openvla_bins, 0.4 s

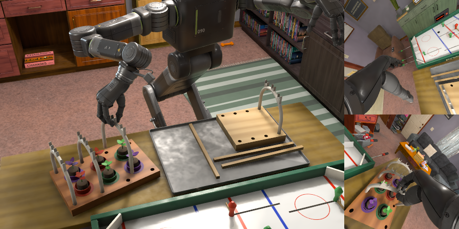R -189 20 1290, -2 83 55, -82 30 -49, 8, tips 15 33 124, 25 56 125, 7 57 125, -10 43 56, -22 42 50. L 485 -254 1296, 2 81 58, -50 -50 71, 96, tips 15 12 123, 21 -106 124, 4 -106 125, -13 -107 122, -28 -104 102. Base. Camera 979, -2 -82 -58

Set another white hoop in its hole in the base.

124 139 133 130 133 131 0 128 128 128 128 128 128 128 128 128 128 128 128 128 128 128 128 128 128 128 128 128 255 128 128 128 128 128 128 128 128 128 128 128 128 128 128 128 128 128 128
